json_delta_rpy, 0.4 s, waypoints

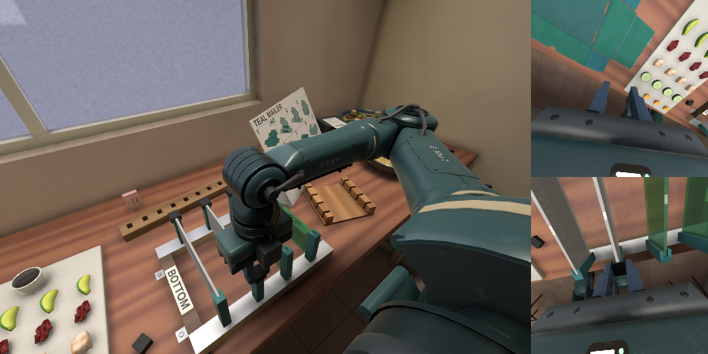R 283 -171 124, 0 0 -100, -1 -100 0, 23. L 342 417 218, 0 0 -100, 30 -95 0, 35. Base. Camera 99 -52 492, 65 -48 -59, -60 -80 0

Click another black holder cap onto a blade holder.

{"right": {"position": {"x": 0.1, "y": 0.2, "z": -16.4}, "rotation": {"roll": 0.1, "pitch": 0.0, "yaw": -0.8}, "grip": 0.00}, "left": {"position": {"x": 0.1, "y": -0.4, "z": -0.5}, "rotation": {"roll": 0.0, "pitch": -0.2, "yaw": -0.6}}, "base": {"forward": 0.1, "left": 0.2, "turn_left": 0.0}}
